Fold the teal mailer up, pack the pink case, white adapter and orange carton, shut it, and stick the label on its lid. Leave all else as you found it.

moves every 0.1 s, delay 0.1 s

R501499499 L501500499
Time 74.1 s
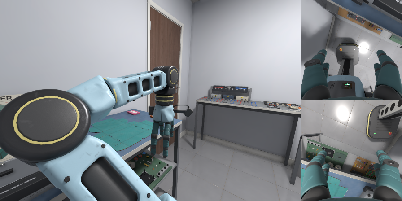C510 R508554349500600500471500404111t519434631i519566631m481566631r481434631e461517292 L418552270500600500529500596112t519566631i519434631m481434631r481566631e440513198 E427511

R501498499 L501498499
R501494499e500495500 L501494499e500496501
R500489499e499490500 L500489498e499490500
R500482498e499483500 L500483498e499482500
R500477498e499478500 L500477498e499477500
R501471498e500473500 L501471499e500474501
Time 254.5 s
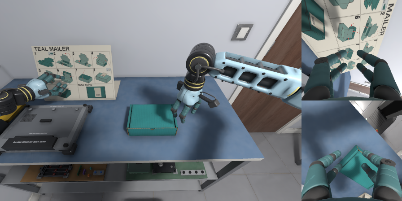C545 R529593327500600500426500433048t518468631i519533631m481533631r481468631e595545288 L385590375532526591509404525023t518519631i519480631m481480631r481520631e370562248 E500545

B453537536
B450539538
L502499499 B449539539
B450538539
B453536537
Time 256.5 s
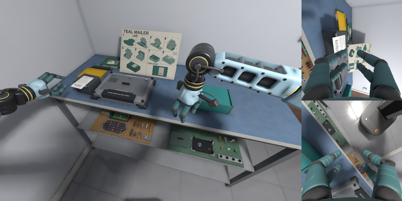C544 R530593328500600500426500433048t518468631i519533631m481533631r481468631e596545289 L386590376532526591509403525023t518519631i519480631m481480631r481520631e372562250 E500545

L500507496
L500514493
L501517493500499500500
L501514493
L501508495
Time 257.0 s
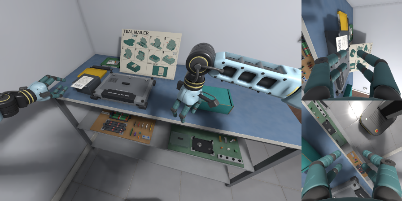C544 R530593328500600500426500433048t518468631i519533631m481533631r481468631e596545289 L386594375532526591509403525023t518519631i519480631m481480631r481520631e372563249 E500545

hold
hold
hold
hold
L502515507
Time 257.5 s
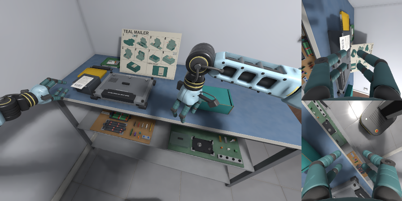C544 R530593328500600500426500433048t518468631i519533631m481533631r481468631e596545289 L386596374531526591508403525023t518519631i519480631m481480631r481520631e372564249 E500545

L502530516501501500500
L504539523
L505538526
L508527526
L510516526
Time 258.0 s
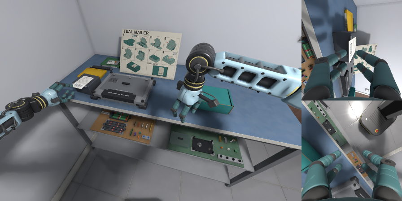C544 R530593328500600500426500433048t518468631i519533631m481533631r481468631e596545289 L387608382532525591508403524023t518519631i519480631m481480631r481520631e376574256 E500545

L510506523
L509501520
L506499513
hold
hold
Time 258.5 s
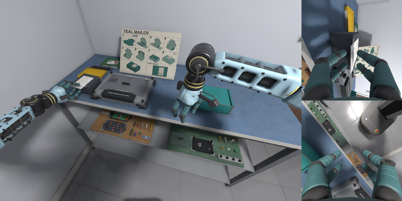C544 R530593328500600500426500433048t518468631i519533631m481533631r481468631e596545289 L390611390532525591508403524023t518519631i519480631m481480631r481520631e382578266 E500545

Lt500494500i500505500m500505500r500496500
hold
Lt500494500i500505500m500505500r500496500
Lt500494499i500505500m500505500r500495500
Lt500494500i500505500m500505500
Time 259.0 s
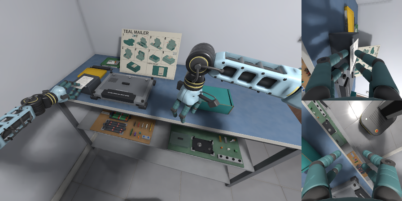C544 R530593328500600500426500433048t518468631i519533631m481533631r481468631e596545289 L390611391532525591508403524012t518513632i519485631m481485631r481516631e383578266 E500545

Lt500494500i500505500m500505500r500496500
Lt500495500i500505500m500505500r500495500
Lt500496500i500505500m500505500
Li500505500m500505500r500495500
Lt500499500i500505500m500505500r500495500
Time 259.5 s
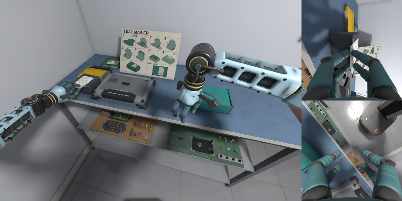C544 R530593328500600500426500433048t518468631i519533631m481533631r481468631e596545289 L390611391532525591508403524000t518506632i519491632m481492631r481510631e383578266 E500545

L501498498r500495500
L500492496t500496498i500504498m500503498r500498499
L499485494t500491496i500510495m500509495r500492496
L498478490t500487494i500515492m500515492r500487493
L496473485t500487494i500517491m500516492r500485493
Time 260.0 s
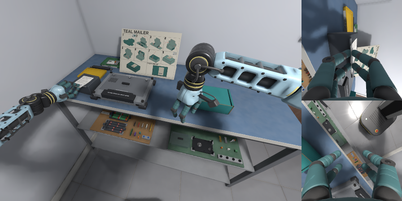C545 R530593327500600500426500433048t518468631i519533631m481533631r481468631e596545289 L389609390532526591508403524000t518505631i519493632m481494631r481507631e382577265 E500545

L495469481
L494467478i500517491r500486493
L493465476
L493465476
L496474482500501500500
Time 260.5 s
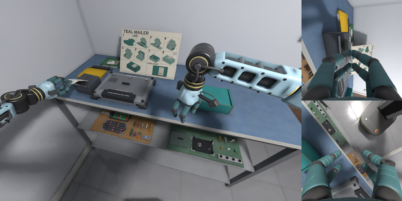C544 R530593328500600500426500433048t518468631i519533631m481533631r481468631e596545289 L387596382531526591508403524000t518505631i519493632m481495631r481506631e375569257 E500545

hold
hold
hold
hold
hold
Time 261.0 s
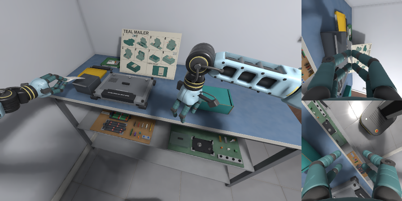C544 R530593328500600500426500433048t518468631i519533631m481533631r481468631e596545289 L386591379532526591509403524000t518505631i519493632m481495631r481506631e373564253 E500545

R510499497500492500500t500512500i500488500m500488500r500512500 L523497497499499500500
R519499495500486500500 L543496495499497501500
R521500495500485500500t500513500i500488500m500487500r500512500 L547495495499497501500
R517500496500488500500t500513500i500487500m500487500r500513500 L537495495
R511500497500492500500t500502499i500495499m500495499r500504499e504501496 L527496497500499499500e500480507
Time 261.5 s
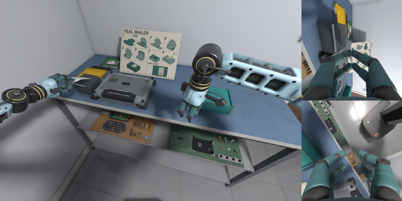C544 R535593327500600500435500424024t518481632i519521631m481521631r481479631e599546287 L397591378529527592509404526000t518505631i519493632m481495631r481506631e372561253 E500545

R507500498500493500500t500510496i500485495m500485495r500515495 L521498497500499499500
R507500498500494500500t500504500i500495500m500495500r500505500 L520498497
R508500498500494500500t500503501 L517498496499499500500
R508499497500494500500t500500501i500499500m500498500r500501500 L516497496
R509499497500494500500t500514493i500479489m500478489r500521489e502501497 L515498497499498501500e506471512
